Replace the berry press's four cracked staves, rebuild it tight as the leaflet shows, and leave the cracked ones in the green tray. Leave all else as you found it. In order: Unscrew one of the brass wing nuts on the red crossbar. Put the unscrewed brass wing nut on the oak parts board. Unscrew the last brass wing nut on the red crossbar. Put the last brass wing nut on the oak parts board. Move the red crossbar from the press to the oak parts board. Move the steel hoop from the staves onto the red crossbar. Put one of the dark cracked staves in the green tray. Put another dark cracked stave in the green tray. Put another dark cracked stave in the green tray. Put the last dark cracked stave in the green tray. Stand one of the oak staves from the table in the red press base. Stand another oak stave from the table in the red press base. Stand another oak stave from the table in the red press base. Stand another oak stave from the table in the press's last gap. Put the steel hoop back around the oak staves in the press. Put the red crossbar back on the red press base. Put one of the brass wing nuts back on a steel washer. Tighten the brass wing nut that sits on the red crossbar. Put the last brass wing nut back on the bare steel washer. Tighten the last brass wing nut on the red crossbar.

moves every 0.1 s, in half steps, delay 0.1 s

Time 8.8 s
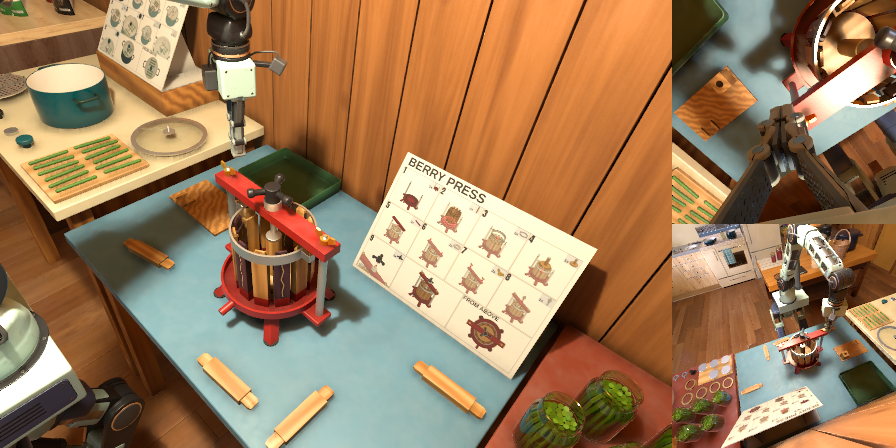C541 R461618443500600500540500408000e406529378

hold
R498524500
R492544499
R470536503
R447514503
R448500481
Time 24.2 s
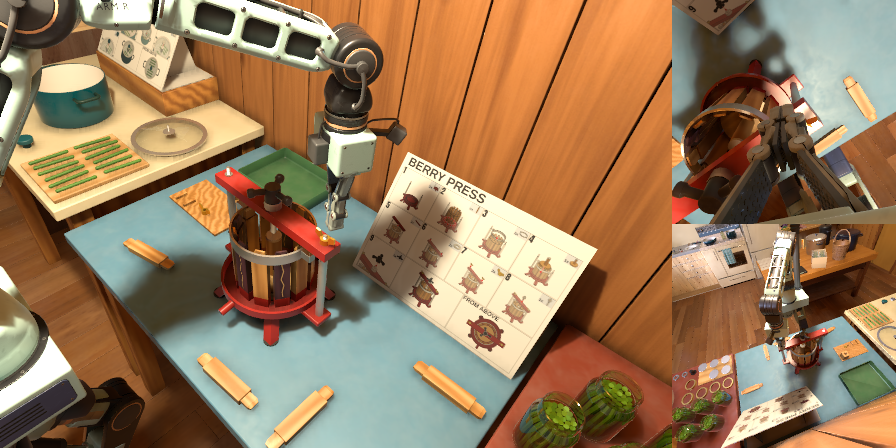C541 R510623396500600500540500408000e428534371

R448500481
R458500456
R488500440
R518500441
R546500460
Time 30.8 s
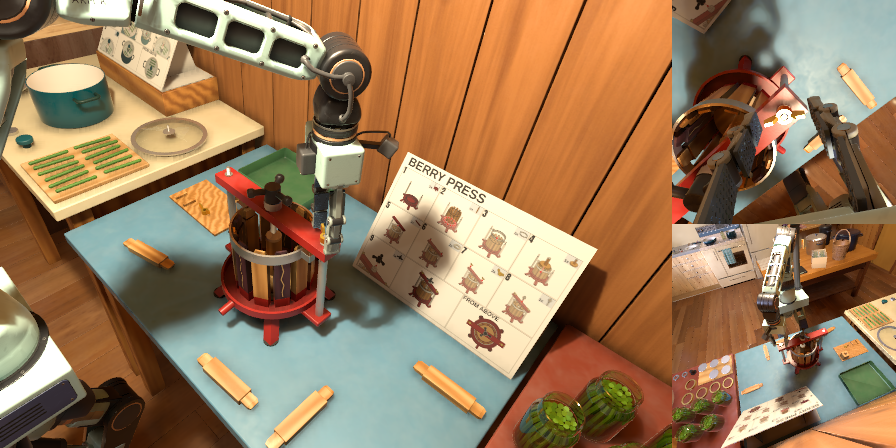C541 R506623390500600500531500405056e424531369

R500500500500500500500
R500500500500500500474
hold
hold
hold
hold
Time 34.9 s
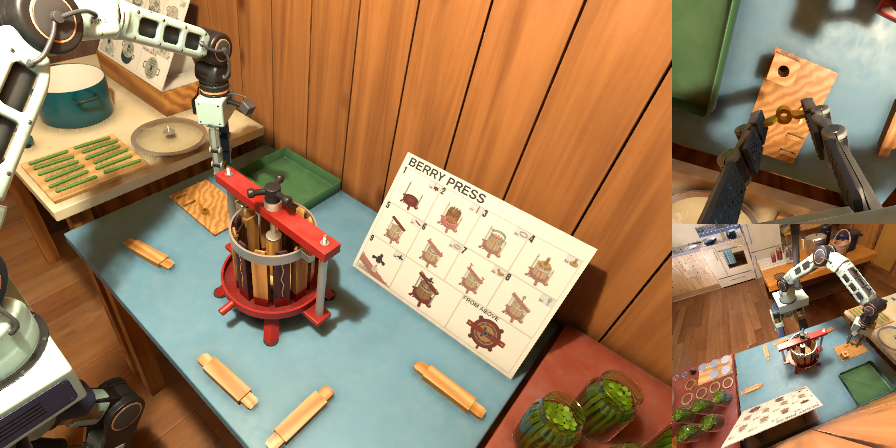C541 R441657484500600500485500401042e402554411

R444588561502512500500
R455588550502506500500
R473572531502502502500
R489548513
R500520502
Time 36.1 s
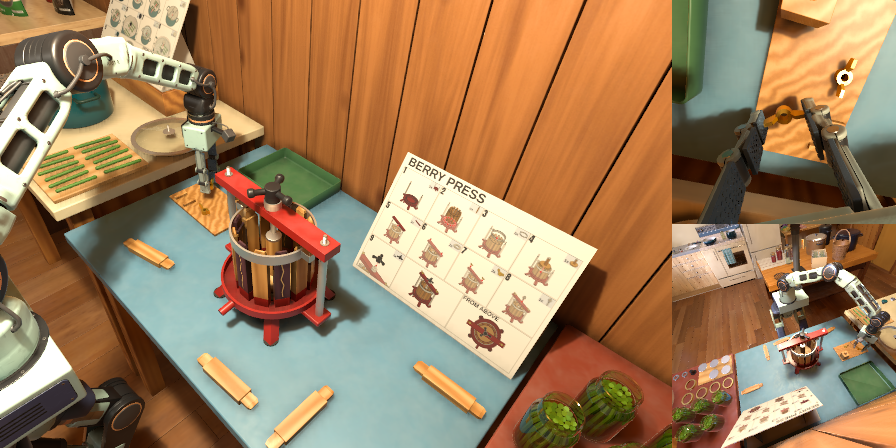C541 R429680498500600500477500403042e398575424

R496534500
R498526500
R500516500
hold
hold
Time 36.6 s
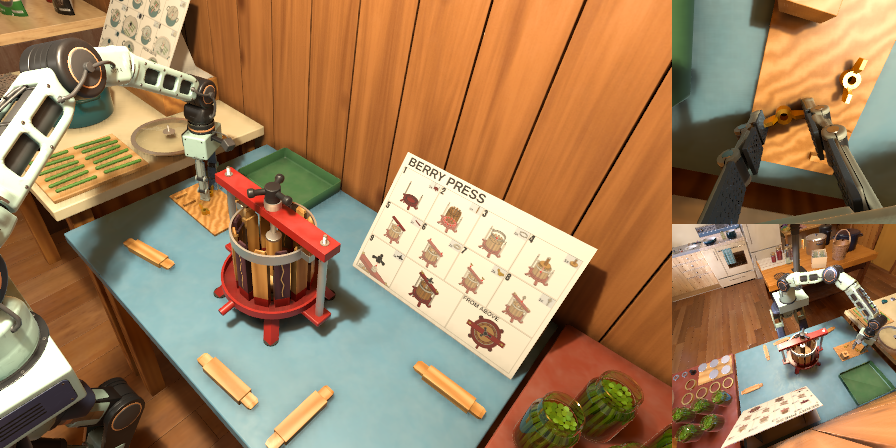C541 R428686497500600500477500403042e398578425

R500504500500500500514
hold
hold
hold
hold
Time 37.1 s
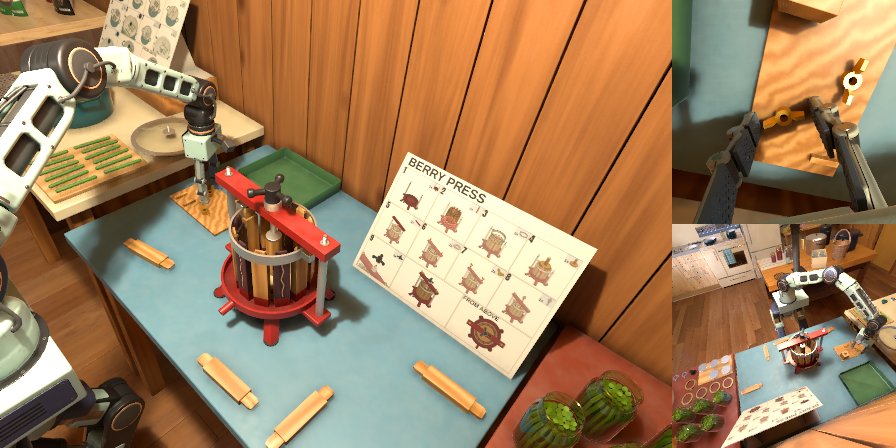C541 R428687497499600500477500403056e398578425

hold
R500474500
R502444500
R507420493e490456483
R514412481
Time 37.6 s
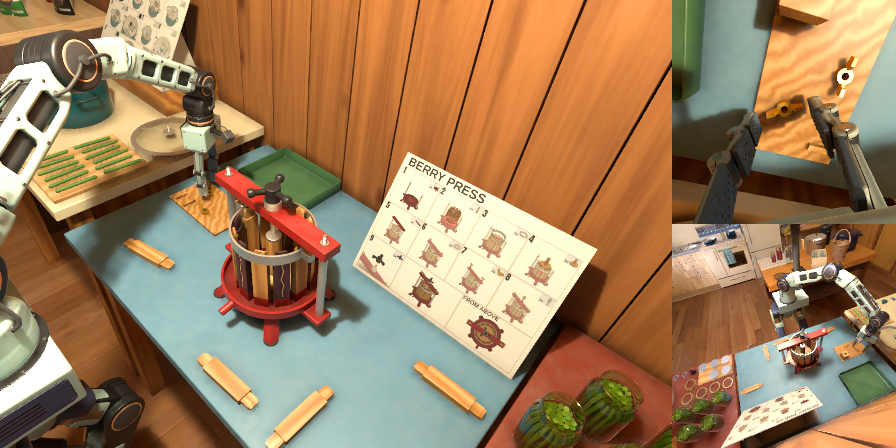C541 R428679497500600500477500403056e398575424

R528408463500502502500
R541404448500506504500
R548404439499510506500
R551410435499512506500
R553414433499514506500
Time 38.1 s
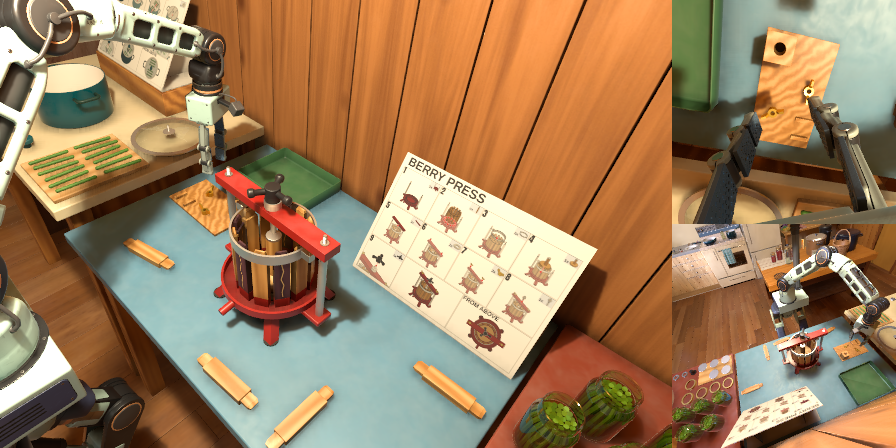C541 R438653485497600502472501404056e399556413

R555416431499514508500
R557418429499516508500
R558420427501516506500
R558424423501516506500
R560428420501518508500
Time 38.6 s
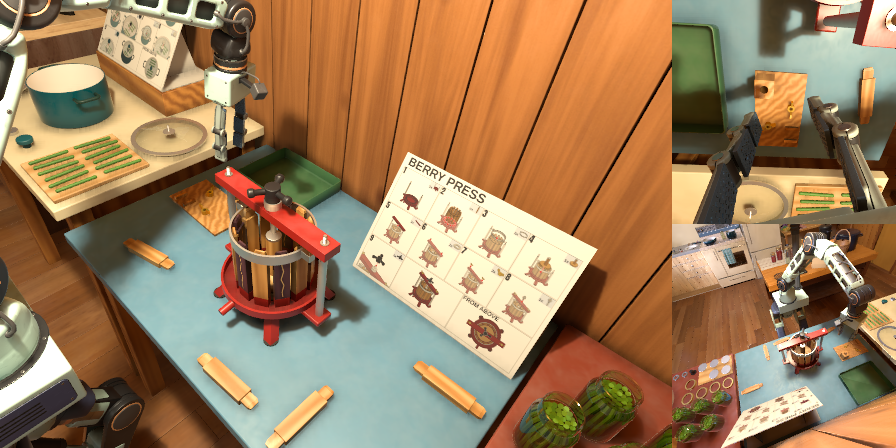C541 R454630465491599505458500409056e405541398

R559436417503518508500
R559440413503518508500
R560448405503518508500
R560458403505518511500
R558470401507518511500
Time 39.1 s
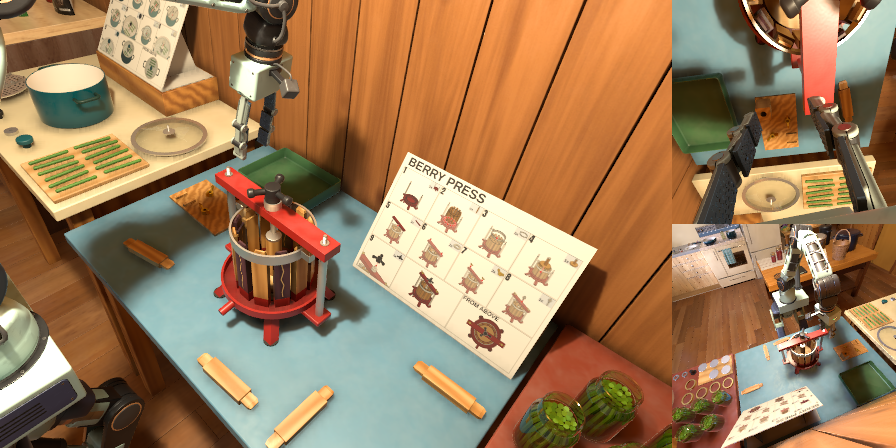C541 R470613440484598511443500418056e411532383

R559478397507518511500
R557490397507516509500
R552502401507512509500
R535514427e521504488
R519522456502502502500e510506499
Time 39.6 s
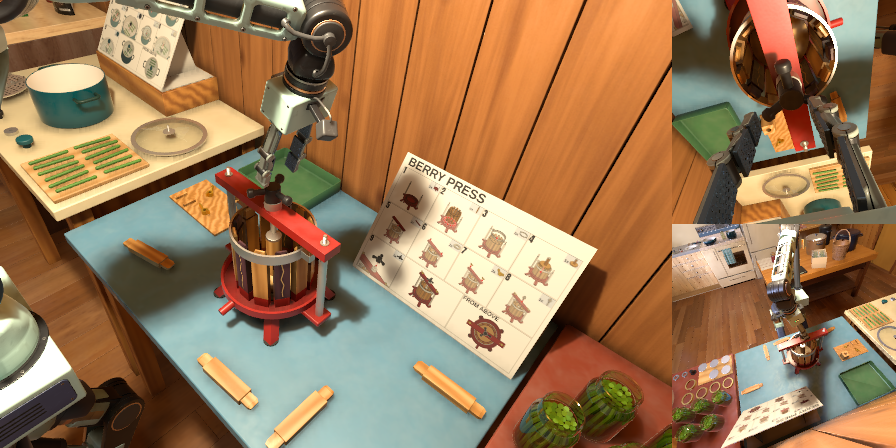C541 R485610412478595521432500427056e418530371

R506518482e504504500
hold
hold
hold
R493522505
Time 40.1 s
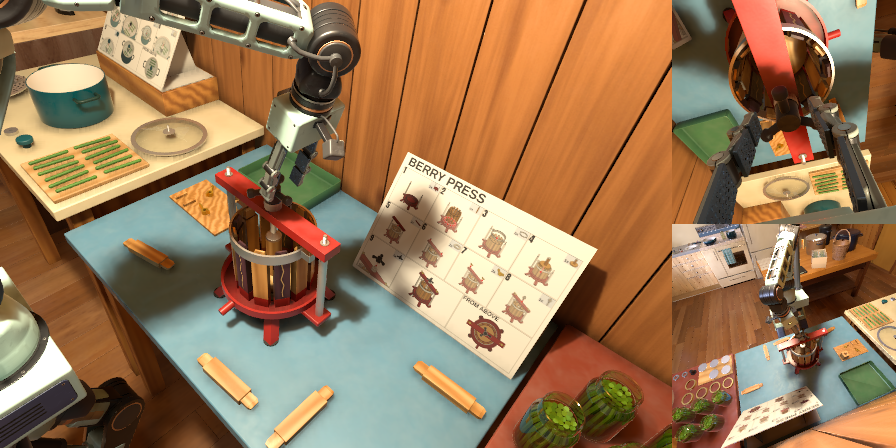C541 R487613409477595522431500427056e419530371

R489546509
R487554513
R487554513
R489548511
R491540509
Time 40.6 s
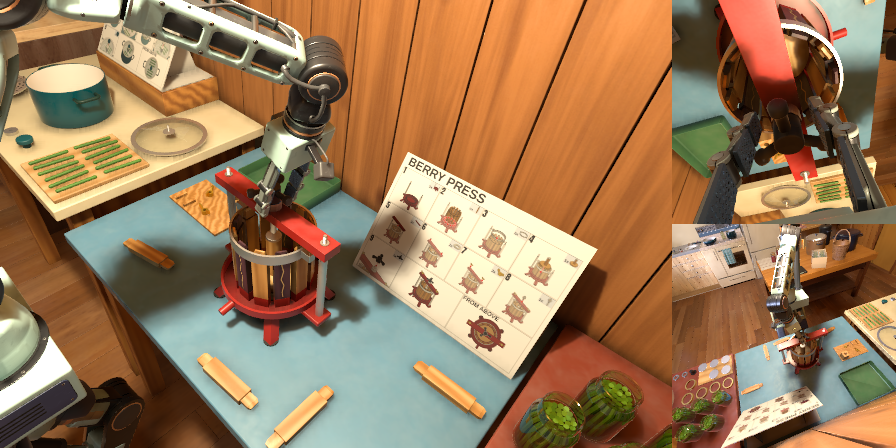C541 R484625412477595521431500427056e420531373

R493524505
hold
hold
R500500500500500500464
R500500500
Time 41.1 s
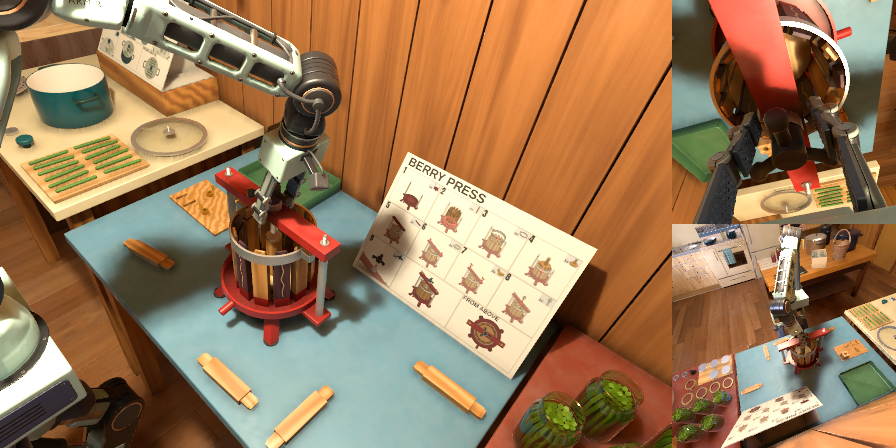C541 R483630413477595521432500427056e420532374

hold
hold
hold
hold
hold
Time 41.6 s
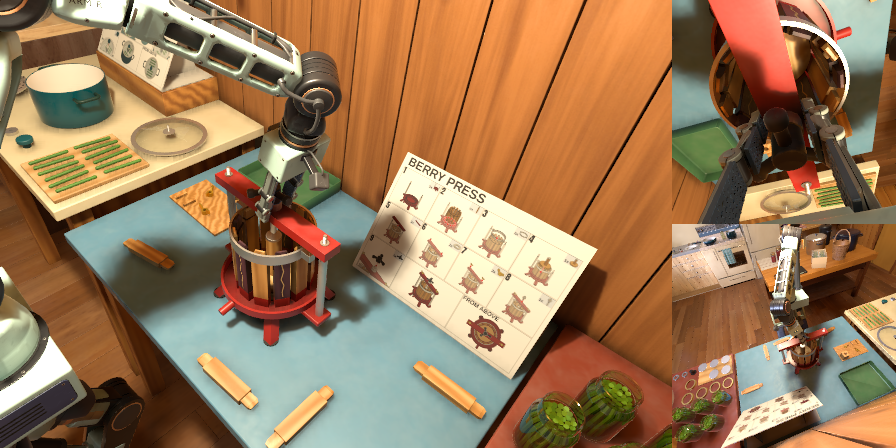C541 R483630413477595521432500427040e420532374

hold
R502492500
R502482500
R502474500
R502468500
R500468498
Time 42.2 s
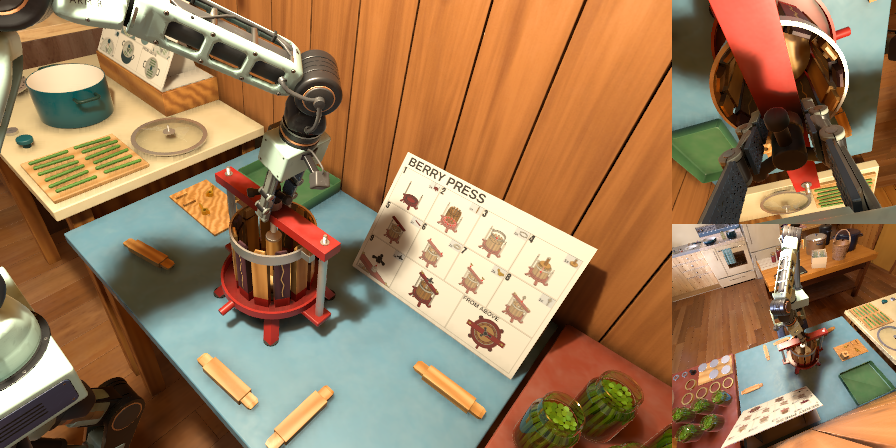C541 R483628413477595521432500427040e419532374

hold
hold
hold
R500474500
R500460500
R500452498
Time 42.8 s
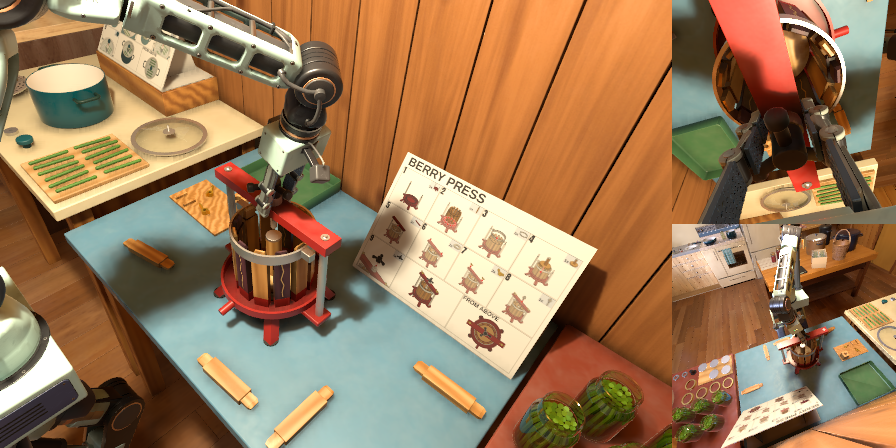C541 R483626413477595521432500427040e419531373

R500450498
R500448498
R500446500
R501446510
R497460526
